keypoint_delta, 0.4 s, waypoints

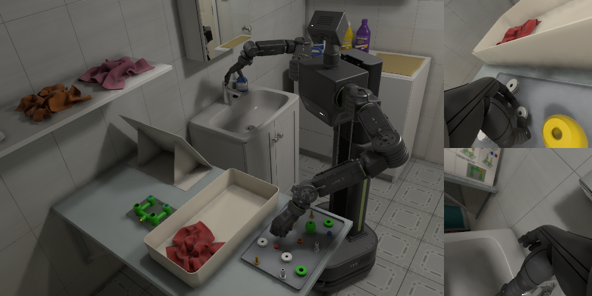R -19 831 1888, 0 100 0, -100 0 5, 81, tips 13 -10 103, 18 89 104, 3 90 105, -11 90 102, -24 88 86. L 101 1016 926, 0 100 0, 94 0 35, 7, tips 14 -24 91, 15 -51 92, 5 -37 56, -8 -34 51, -18 -33 46. Base. Camera 1038, -6 55 83, 99 11 0

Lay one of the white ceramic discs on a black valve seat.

R500500500t500500500 L464446499496499500511499503t500498498i500503499r500499499l500500499 B500500500
